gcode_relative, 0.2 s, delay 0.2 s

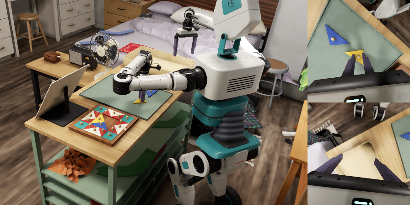R 544 -70 961, 0 0 -100, 0 100 0, 128. L 335 330 812, 0 0 -100, -99 17 0, 27. Base. Camera -965 1003 1687, 74 -43 -52, -46 -89 8

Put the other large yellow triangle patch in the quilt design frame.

T2 G91 G1 X-0.2 Y-0.1 Z-0.3 A0.0 B0.0 C0.0 S0.1
